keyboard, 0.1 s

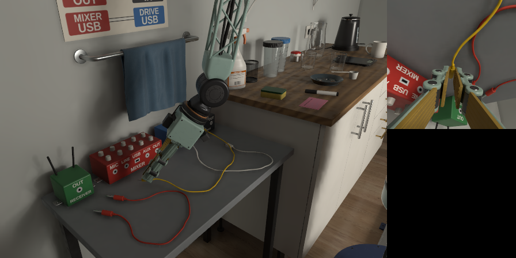R -153 531 793, -59 81 -3, 4 -1 -100, 10. Camera 584, -1 43 90, 100 3 0

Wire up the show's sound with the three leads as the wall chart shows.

> d5 r2 w11 e4 x10
